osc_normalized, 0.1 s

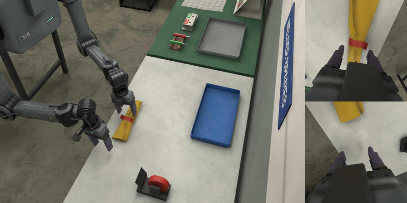R 444 -149 916, 21 0 -98, 98 0 21, 67. L 432 63 913, 14 2 -99, -98 -15 -14, 69. Base. Camera 991 -683 1976, -33 59 -73, 88 48 -1

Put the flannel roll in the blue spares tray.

[0.000, 0.000, 0.000, 0.000, 0.000, 0.000, -0.43, -0.010, 0.043, -0.001, 0.000, 0.000, 0.025, -0.46, 0.000, 0.000, -0.025]
